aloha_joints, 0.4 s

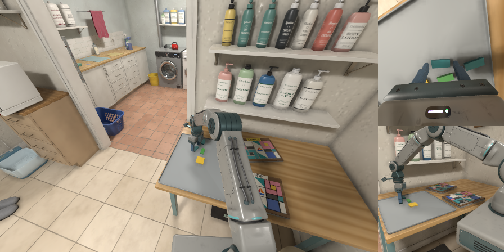R joints -7 59 10 70 -11 52 -38, 686 142 30, 0 0 -100, 84 -54 0, 62. Torso joints 485. Base. Camera 10 154 748, 78 4 -62, 5 -100 0
[-0.128, 1.029, 0.172, 1.218, -0.184, 0.908, -0.672, 0.56, 0.485, 0.000, 0.000, 0.000]

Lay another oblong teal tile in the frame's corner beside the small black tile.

[-0.129, 1.046, 0.170, 1.215, -0.187, 0.894, -0.671, 0.56, 0.485, 0.000, 0.000, 0.000]
